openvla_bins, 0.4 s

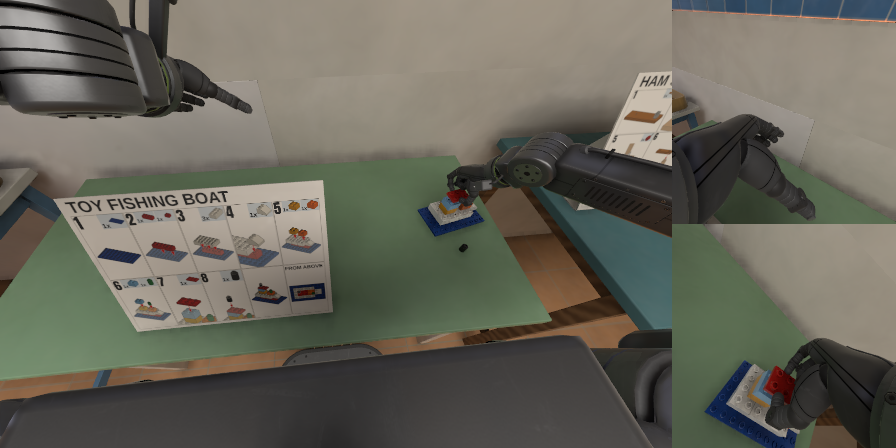R 305 -70 576, -1 62 78, -26 -76 60, 17, tips 14 19 91, 14 59 91, 5 37 54, -8 35 49, -18 34 44. L -166 -187 332, 46 -11 88, 79 50 -35, 81, tips 13 10 103, 18 -89 104, 3 -89 105, -11 -90 102, -24 -88 86. Base. Camera 535, 0 -56 -83

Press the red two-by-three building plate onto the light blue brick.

129 129 132 128 128 128 4 128 128 128 128 128 128 128 128 128 128 128 128 128 128 128 128 128 128 128 128 128 255 128 128 128 128 128 128 128 128 128 128 128 128 128 128 128 128 128 128
